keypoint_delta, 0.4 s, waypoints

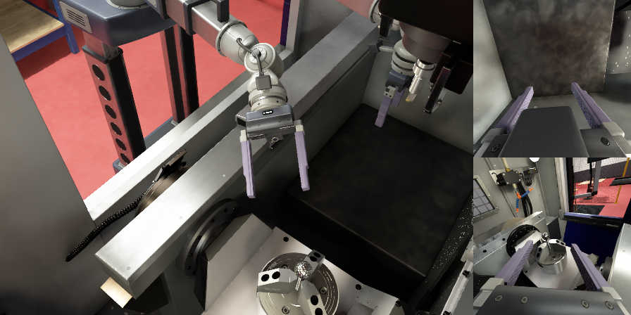R 69 561 410, 7 32 -94, -96 28 2, 79. L 378 723 759, 0 100 0, -62 0 -78, 80. Camera 1775, 0 77 64, 100 0 0

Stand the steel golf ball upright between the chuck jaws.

R489496525505488498496491496 L500500500
